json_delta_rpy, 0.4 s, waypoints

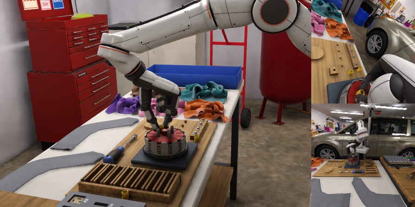R 650 136 111, -2 -1 -100, -42 -91 1, 2, tips 21 51 176, 22 84 177, 10 64 89, -14 61 79, -31 59 72. Base. Camera 11 933 506, 61 -74 -30, -78 -63 -4

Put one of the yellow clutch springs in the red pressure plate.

{"arm": {"position": {"x": 0.9, "y": 0.5, "z": 0.7}, "rotation": {"roll": -0.1, "pitch": -0.5, "yaw": 0.0}, "grip": 0.03, "thumb": {"thumb_x": -0.1, "thumb_y": -1.2, "thumb_z": 0.0}, "index": {"index_x": 0.0, "index_y": 1.0, "index_z": 0.0}, "middle": {"middle_x": -0.1, "middle_y": -0.9, "middle_z": 0.5}, "ring": {"ring_x": -0.2, "ring_y": 0.4, "ring_z": -0.3}, "little": {"little_x": 0.8, "little_y": -0.4, "little_z": 0.5}}, "base": {"forward": 0.0, "left": -0.1, "turn_left": 0.0}}
